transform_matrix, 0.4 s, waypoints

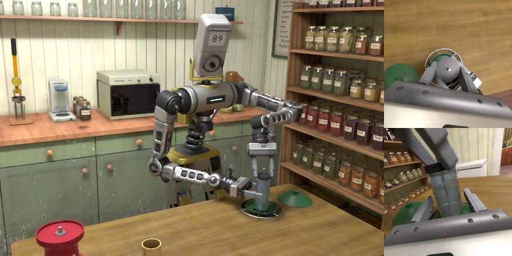R 468 -71 80, 94 34 0, 34 -94 0, 74. L 463 -72 157, 39 -27 -88, -58 -81 0, 53. Base. Camera 1348 -1230 717, -73 64 -26, 66 75 2
right matrix: -0.005 0.340 0.940 0.468 0.000 -0.940 0.340 -0.071 1.000 0.001 0.005 0.080; gripper: 0.074
left matrix: 0.718 -0.579 0.386 0.463 -0.511 -0.815 -0.273 -0.072 0.472 -0.001 -0.881 0.157; gripper: 0.053
base: 0.000 0.000 0.000

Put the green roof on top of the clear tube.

right matrix: -0.004 0.340 0.940 0.468 0.000 -0.940 0.340 -0.071 1.000 0.001 0.004 0.080; gripper: 0.053
left matrix: 0.722 -0.580 0.378 0.463 -0.512 -0.815 -0.272 -0.071 0.465 0.003 -0.885 0.157; gripper: 0.067
